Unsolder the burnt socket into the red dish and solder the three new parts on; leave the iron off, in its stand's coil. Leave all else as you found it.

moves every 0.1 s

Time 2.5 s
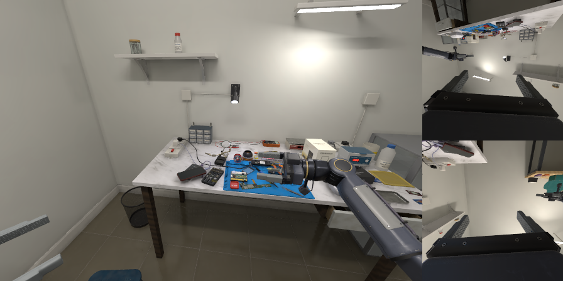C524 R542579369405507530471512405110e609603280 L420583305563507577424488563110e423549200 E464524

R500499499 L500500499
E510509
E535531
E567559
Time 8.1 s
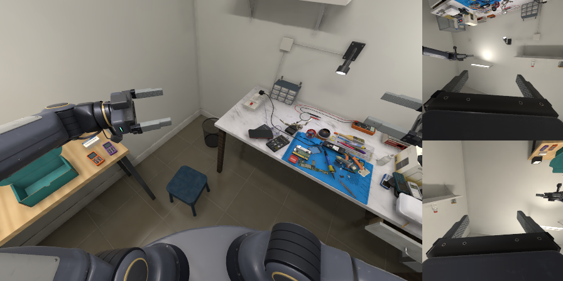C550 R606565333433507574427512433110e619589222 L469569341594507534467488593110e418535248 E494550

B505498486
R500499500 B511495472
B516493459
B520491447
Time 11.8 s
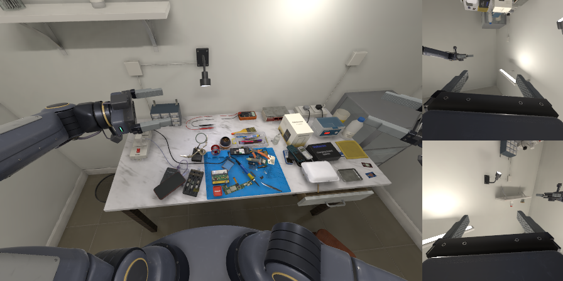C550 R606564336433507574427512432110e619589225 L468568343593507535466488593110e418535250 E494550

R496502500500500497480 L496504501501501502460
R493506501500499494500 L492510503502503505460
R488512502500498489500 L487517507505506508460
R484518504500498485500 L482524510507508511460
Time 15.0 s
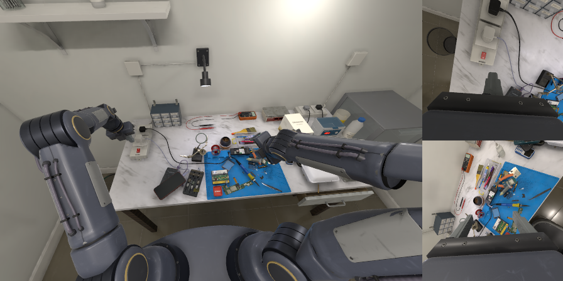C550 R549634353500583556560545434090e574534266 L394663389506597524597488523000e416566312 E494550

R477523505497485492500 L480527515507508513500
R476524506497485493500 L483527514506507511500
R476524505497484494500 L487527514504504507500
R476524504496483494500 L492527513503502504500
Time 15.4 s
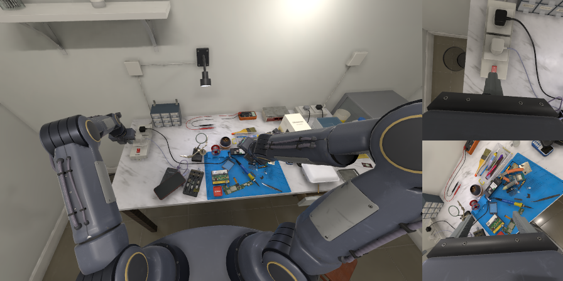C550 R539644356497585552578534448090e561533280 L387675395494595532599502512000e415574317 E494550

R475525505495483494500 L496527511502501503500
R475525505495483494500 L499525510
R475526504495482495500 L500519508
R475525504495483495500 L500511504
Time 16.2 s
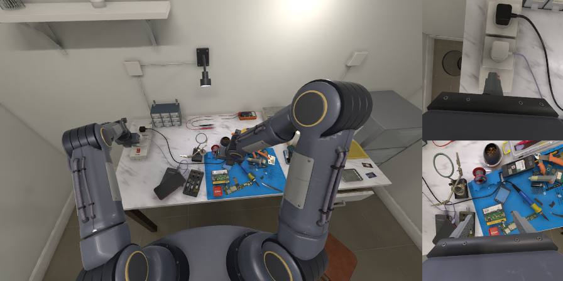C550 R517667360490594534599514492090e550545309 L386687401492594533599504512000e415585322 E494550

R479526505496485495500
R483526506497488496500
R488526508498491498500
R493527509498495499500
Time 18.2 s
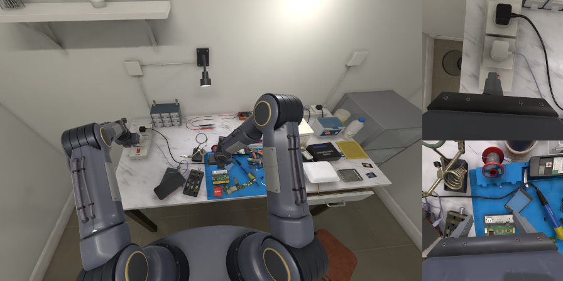C550 R508690368490596525599507511090e540564328 L386687400492594533599504512000e415585322 E494550

R501499499500497500460 L501501500
R502499498501494500460 L502504500
R505500496501490500460 L504509500500501500500
R506500494501487499500 L506512501
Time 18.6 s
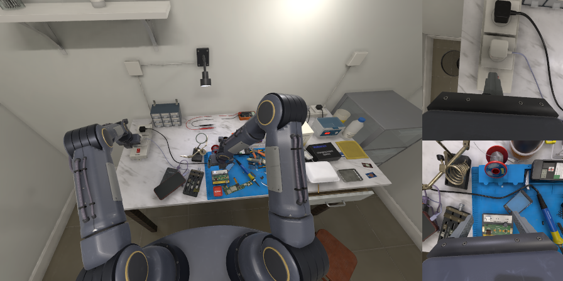C550 R509690367488596525597506522082e543564328 L387690401492594533599504511000e415587323 E494550

R506500494501484499500 L506513501
R506500494501482499460 L504511501
R507501494501482499462 L502508499
R506501494501482498500 L501506499
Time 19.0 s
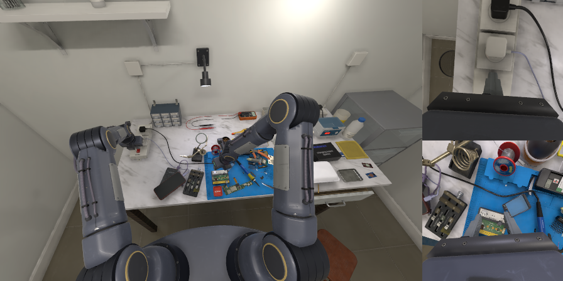C550 R511691365484596523590505544050e551565329 L388694401492594534599504511000e415590324 E494550

R506501494501482499500 L501505498
R506501494501482499500 L501505497
R507501494502482499500
R506501494502483499500
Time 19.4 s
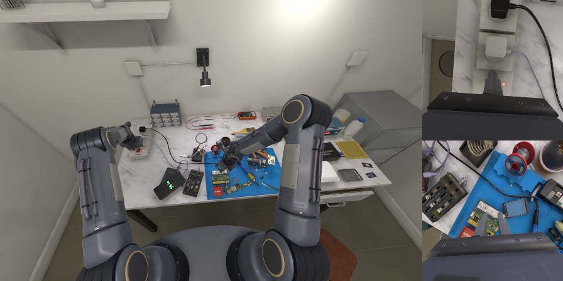C550 R514691363479596520572501569022e560568330 L388695402492594534599504511000e415591324 E494550

R506501493501483499500 L501501498
R506502493501482499500 L501498498
R505504494501484500500 L501493497
R505506495501486500500 L500486498
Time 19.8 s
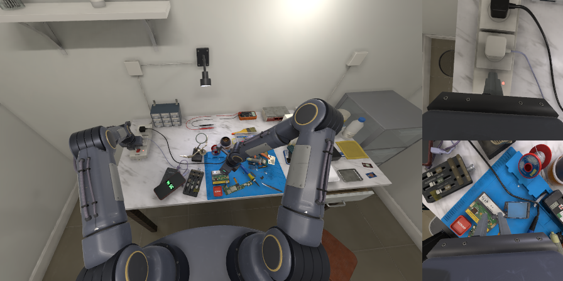C550 R516693360476596516553500585022e569572330 L388693401492594533599504511000e415590324 E494550

R503508497501492500500e509512504 L500482499
R501510498e501510505 L500484499
R500507498 L500488499
L500492499
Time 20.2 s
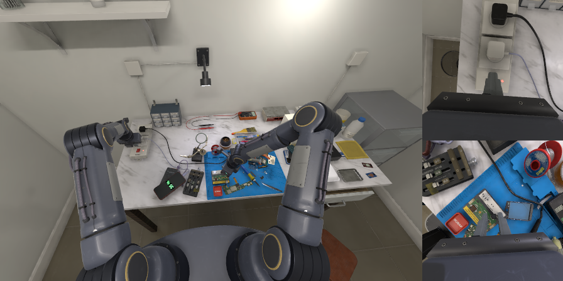C550 R517696360475596515549499587022e571575331 L388687401492594533599504511000e415585322 E494550

L501496499
hold
hold
hold
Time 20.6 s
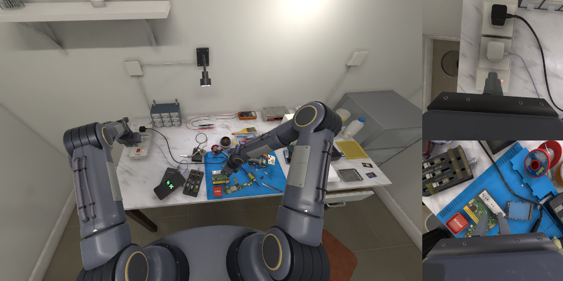C550 R517696360475596515549499587022e571575331 L388687401492594533599504511000e416585322 E494550

R500502500500499500500
R500505501
R501508501500499500500
R501509501500499501500
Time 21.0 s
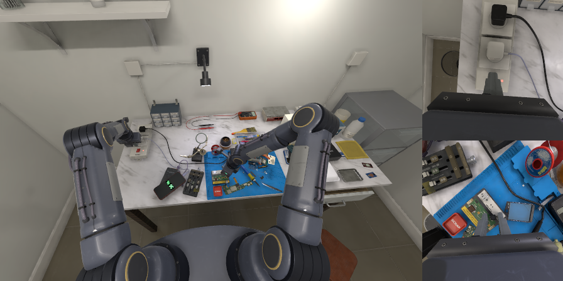C550 R517699361475596514548499588022e571577332 L388687401492594533599504511000e416585322 E494550

R501507500500499501500
R500505499
R500502499
hold
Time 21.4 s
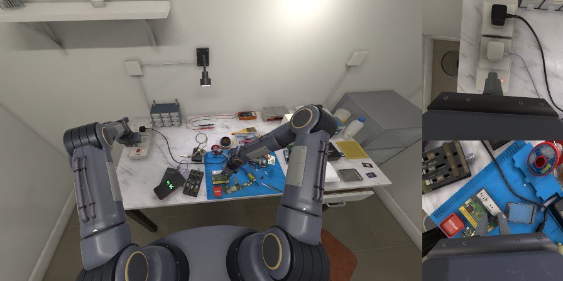C550 R517701361474596514547500588022e571579333 L388687401492594533599504511000e416585322 E494550

R500499499500500500487
hold
hold
hold
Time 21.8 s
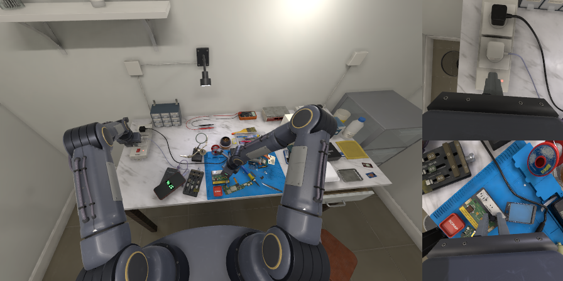C550 R517700361474596514547500588012e571579333 L388687401492594533599504511000e416585322 E494550

hold
R501500499500500500496
hold
R501500499500500500496
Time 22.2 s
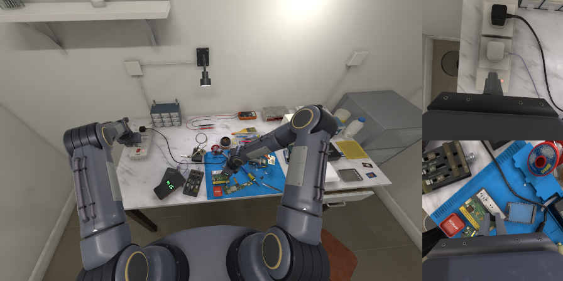C550 R517700361474596514547500588011e572579333 L388687401492594533599504511000e416585322 E494550

hold
hold
R500497499
R500494499
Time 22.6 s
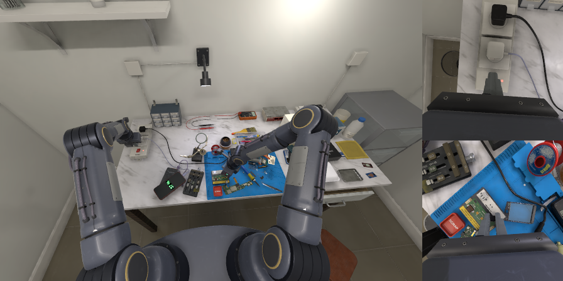C550 R517700361474596514547500588011e572579333 L388687401492594533599504511000e416585322 E494550

R500489498
R499487497500502500500
R498489497501507500500
R498494497501512500500
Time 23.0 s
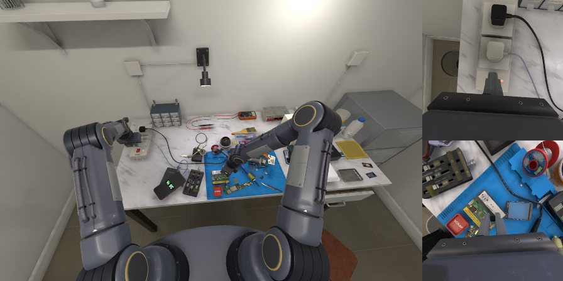C550 R516695360475595516553499585011e570574331 L388687401492594533599504511000e415585322 E494550

R498497496501515500500
R497499495501516500500e447479497
R497499493500516500500e478493500
R498499495501517501500e515508503
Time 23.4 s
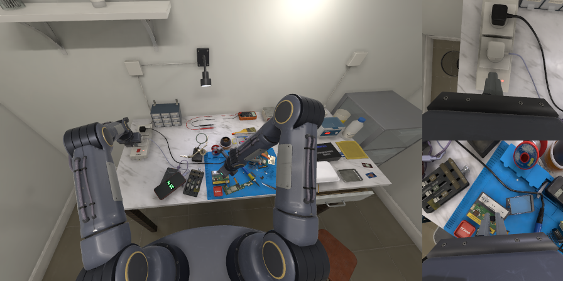C550 R516695358480595522571499570011e556567330 L388687401492594533599504511000e416585322 E494550

R500500497502518501500e525514505
R498499497502518501500
R497499496502518501500
R497500496502519501500
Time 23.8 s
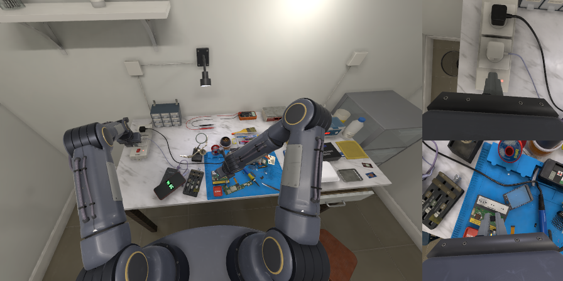C550 R514695357485594530587498548011e563572332 L388687401492594533599504511000e416585322 E494550

R497500496501519501500
R498500496501518500500
R498500496501517500500
R498501495502518500500
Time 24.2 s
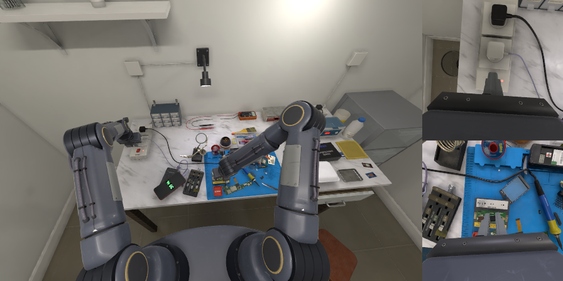C550 R513695356494594534597498523011e563576334 L388687401492594533599504511000e416585322 E494550

R498503495501515500500
R499506497501510500500
R500508498500506500500
R501508499
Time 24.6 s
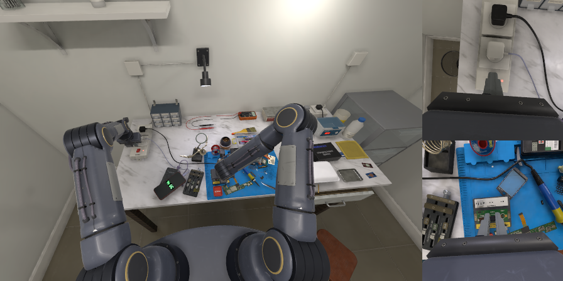C550 R513698355499594535600498510011e561580337 L388687401492594533599504511000e416585322 E494550

R501505499
hold
hold
hold
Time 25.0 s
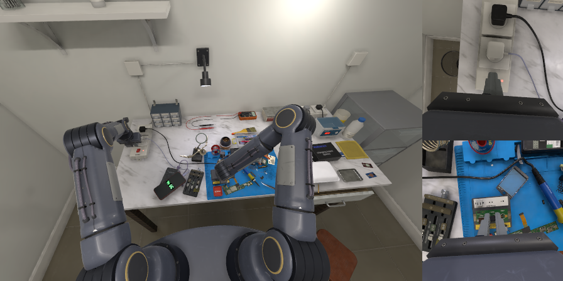C550 R513699355499594535600498510011e561582337 L388687401492594533599504511000e416585322 E494550

hold
R500501500
R500503501500500499500
R500503501
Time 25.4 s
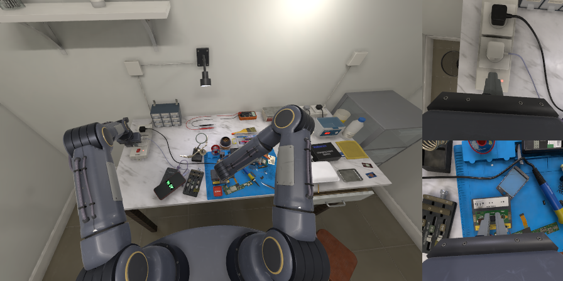C550 R513700356500594535599497510011e560582337 L388687401492594533599504511000e416585322 E494550

R500503500
hold
R500501500
hold
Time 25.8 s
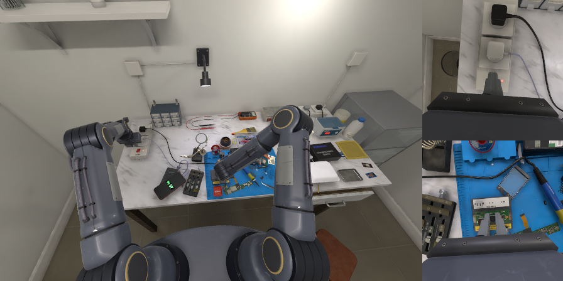C550 R513701356500594535599497510011e560583338 L388687401492594533599504511000e416585322 E494550

hold
hold
hold
hold
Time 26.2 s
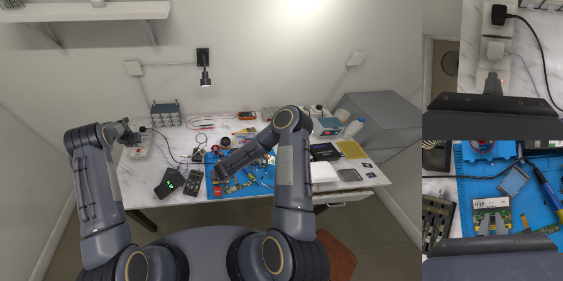C550 R513701356500594535599497510011e560583338 L388687401492594533599504511000e416585323 E494550

R500499500
R500498500
R500499501501500501500
R500500501
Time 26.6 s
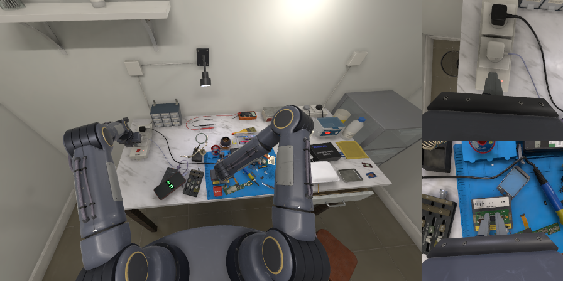C550 R513701356499594535599497510011e560583338 L388687401492594533599504511000e416585322 E494550

hold
R500501501
hold
hold
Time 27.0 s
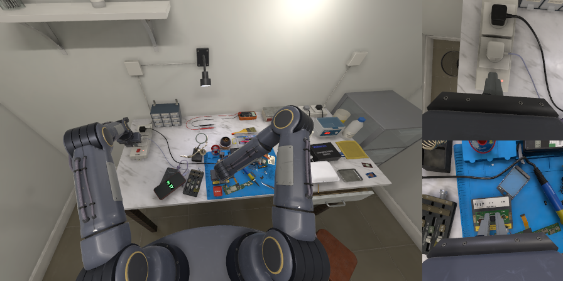C550 R512701356499594535599497510011e560583338 L388687401492594533599504511000e416585323 E494550

hold
hold
hold
R500499499500500500500
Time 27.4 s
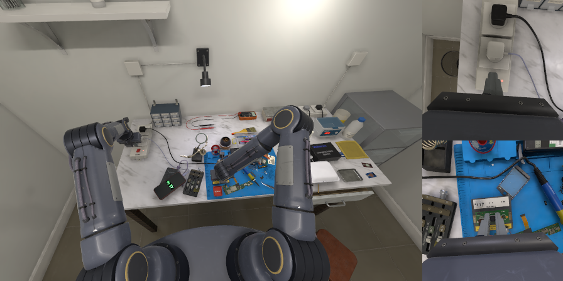C550 R512701356499594535599497510011e560583338 L388687401492594533599504511000e416585323 E494550

hold
hold
R501500499
R501500499500500500510
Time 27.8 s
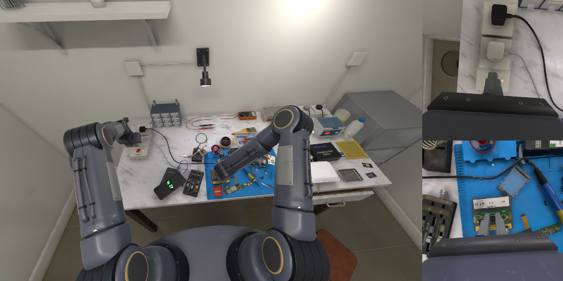C550 R512701356499594535599497510011e560583338 L388687401492594533599504511000e416585322 E494550

R501500499500500500505
hold
hold
hold
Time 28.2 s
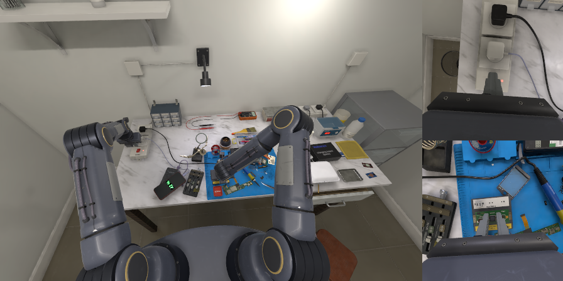C550 R513701356499594535599497510016e560583338 L388687401492594533599504511000e416585322 E494550

hold
R500498500
R500496500
R500493500500500501503
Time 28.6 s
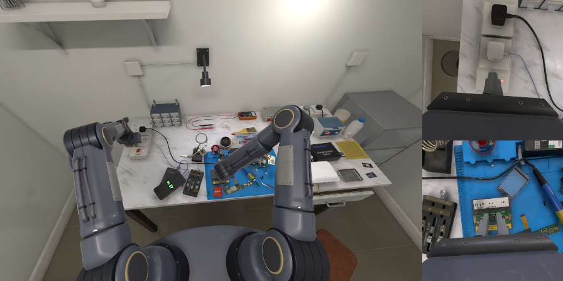C550 R512700356499594535599497510016e560582338 L388687401492594533599504511000e416585322 E494550

R501489499
R504488494497498499500
R510492487492494498500
R515498482488491497500
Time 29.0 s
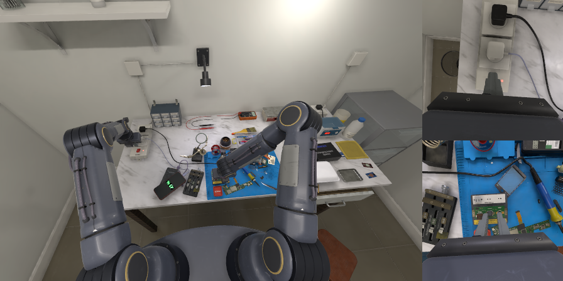C550 R515696353499596528599497516019e562577335 L388687401492594533599504511000e416585322 E494550

R517500480486490497500
R516502481486490497500
R513504484489492498500
R508505489493495498500
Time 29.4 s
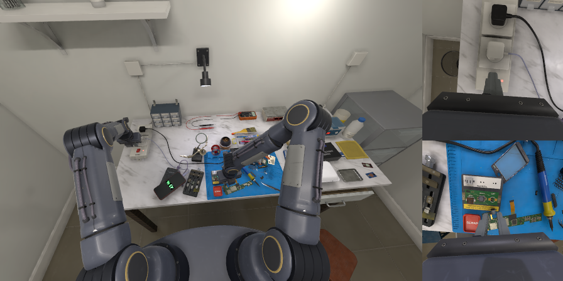C550 R521697346500599510596497529019e565575333 L388687401492594533599504511000e416585322 E494550

R504503494496498499500
hold
hold
hold
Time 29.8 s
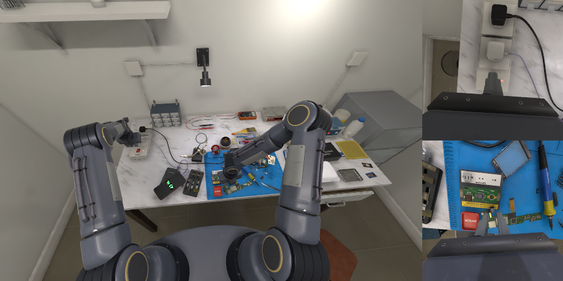C550 R522698345500600508595497530019e566575333 L388687401492594533599504511000e416585322 E494550

hold
R500502499
R500505499500499500500
R500508500
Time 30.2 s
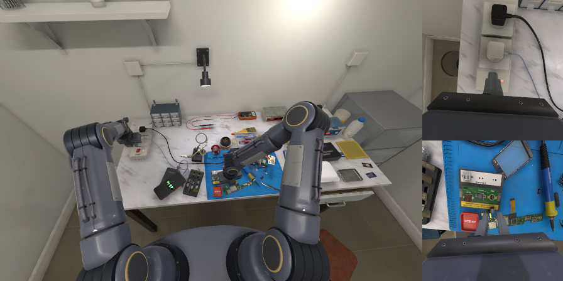C550 R522700345500600508595497530019e566576334 L388687401492594533599504511000e416585322 E494550

R501509500
R501507500
R501505499
hold
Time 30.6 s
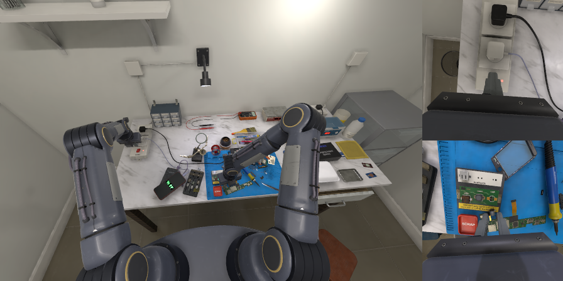C550 R522703345500600508595497530019e565579335 L388687401492594533599504511000e416585322 E494550

hold
hold
R500499499500500500488
hold
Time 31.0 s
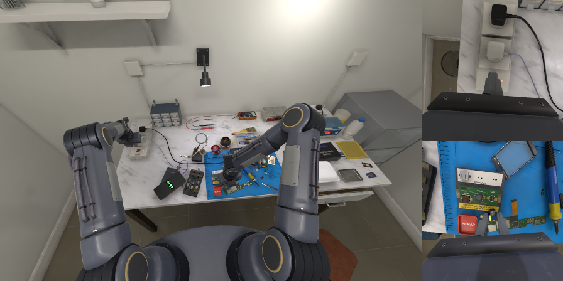C550 R522703345500600508595497530019e565579335 L388687401492594533599504511000e416585322 E494550

hold
hold
hold
hold
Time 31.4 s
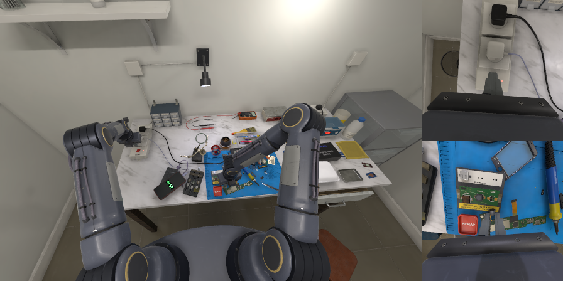C550 R522703345500600508595497530009e565579335 L388687401492594533599504511000e416585322 E494550

R501500499500500500497
hold
hold
hold
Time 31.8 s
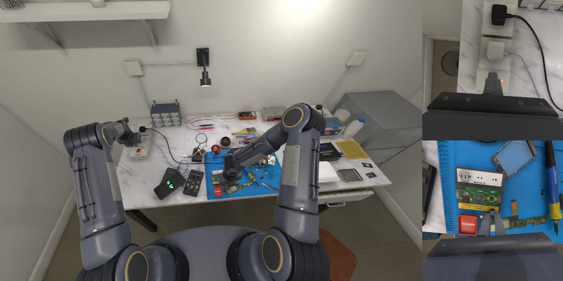C550 R522703345500600508595497530009e565579335 L388687401492594533599504511000e416585322 E494550

R500497499
R500493499
R500489499
R500486498500498500500
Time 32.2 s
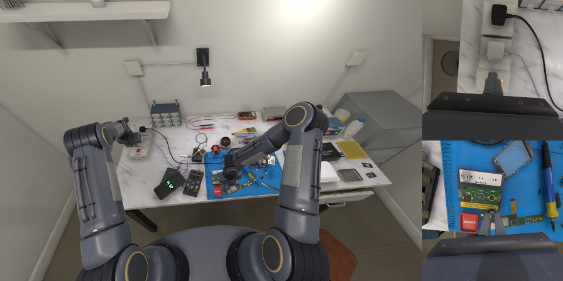C550 R522699345500600508595497531009e565577334 L388687401492594533599504511000e416585322 E494550

R499488499496491498500
R499492500492483497500
R500496502490479496500
R500498502489476496500
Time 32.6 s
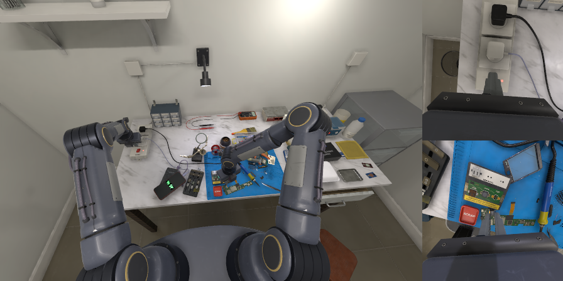C550 R521696346505600497584498554009e567577334 L388687401492594533599504511000e416585322 E494550

R500498501489475495500e501518508
R500498501489475494500
R500498501490475493500
R500498502490474492500
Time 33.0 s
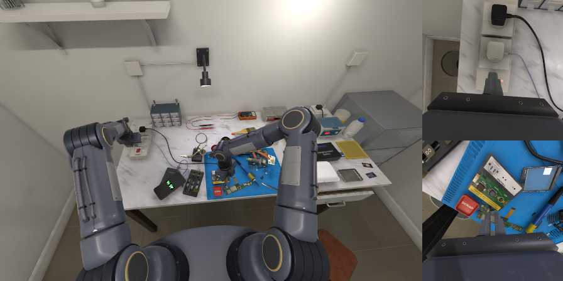C550 R521696346518597485559502581009e566584337 L388687401492594533599504511000e416585322 E494550

R500497502491474491500
R501498502492475491500
R501498501494475490500
R501498501495475489500e474508505
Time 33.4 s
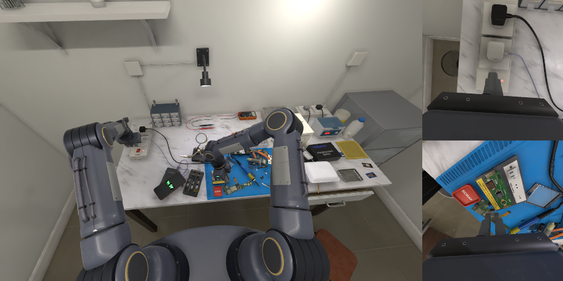C550 R521695347537591484525506597009e556587340 L388687401492594533599504511000e416585322 E494550

R500498502496475488500
R500498502496475488500
R500498502497475488500
R501498502499475488500
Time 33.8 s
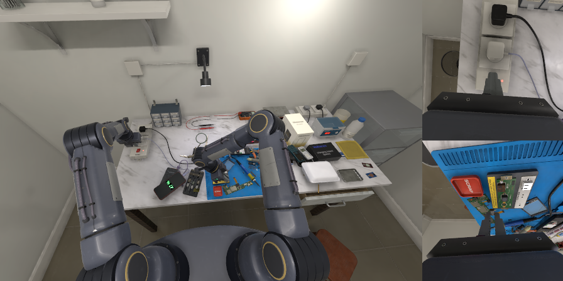C550 R521694349557582498489511599009e543589341 L388687401492594533599504511000e416585322 E494550

R501498502500475488500e473504499
R501497502501475488500
R500498502502475488500
R500499502504476488500
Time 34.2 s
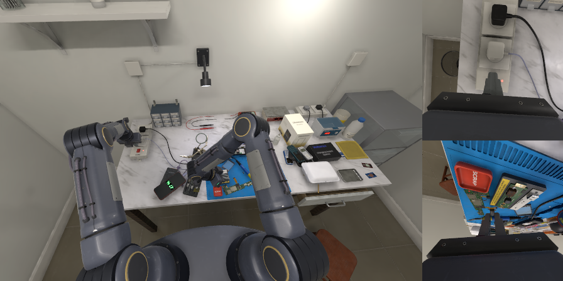C550 R521694350567570523456514588009e531590340 L388687401492594533599504511000e416585322 E494550

R501499502505476488500
R501498502506475489500e475505494
R500499502506475489500
R500500502507476490500
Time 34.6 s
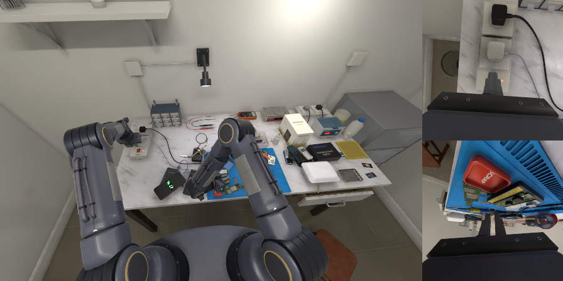C550 R521694351564556553429517568009e520592337 L388687401492594533599504511000e416585322 E494550

R500501501507477491500
R500502500505480492500
R500505500503488495500
R501507500
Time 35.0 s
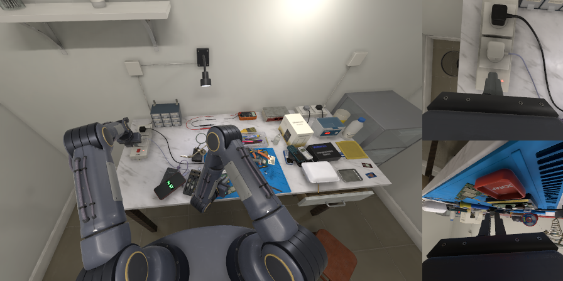C550 R521695352554546571416521551009e510596334 L388687401492594533599504511000e416585323 E494550

hold
hold
hold
R501501500501500500500
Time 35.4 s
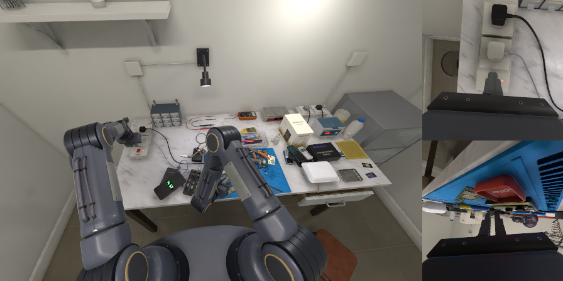C550 R521696352554546570416520551009e510597334 L388687401492594533599504511000e416585322 E494550

R501503500
R501503501502500501500
R502503501502500501500
R502504500502500501500e503508503
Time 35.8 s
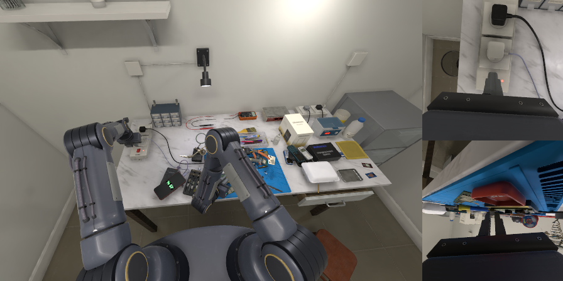C550 R521698352554545572416519551009e509599334 L388687401492594533599504511000e416585322 E494550

R502503500e502506502
R502502500501499500500e499504500
R501502499
R501499499500500500500
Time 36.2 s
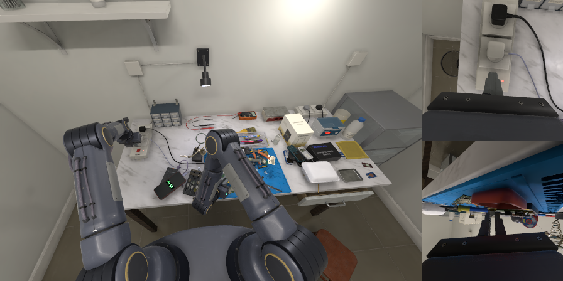C550 R522698353553543573416518551009e509601334 L388687401492594533599504511000e416585323 E494550

hold
hold
hold
hold
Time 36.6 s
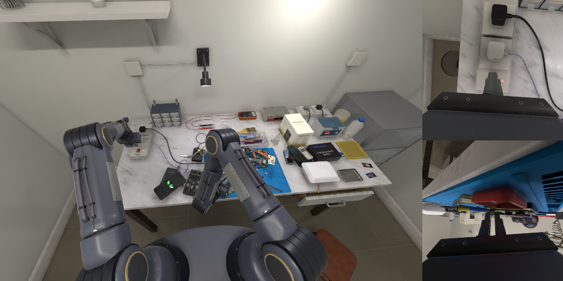C550 R522698353553544572416518551009e509601334 L388687401492594533599504511000e416585322 E494550

hold
R501500499500500500506
hold
hold
